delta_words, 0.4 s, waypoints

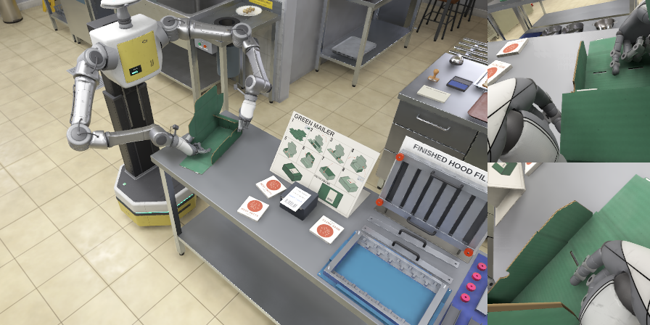R -206 1200 1448, 60 21 77, 52 64 -57, 61, tips 10 -2 133, 17 103 135, 7 47 80, -11 43 72. L -29 1189 1545, -26 96 8, 7 -6 100, 25, tips 15 -22 122, 17 -78 123, 7 -47 81, -11 -44 71. Base. Camera 1245, 0 68 73, 100 1 0

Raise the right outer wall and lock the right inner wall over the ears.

R left 3 down 20 away 1 tipaway 2 tipleft 3 open 10t500503501i480523488m500500500r500502503 L left 2 down 2 near 5 tipaway 0 close 12t500499500i500502500m499500500r500500500 B500500500
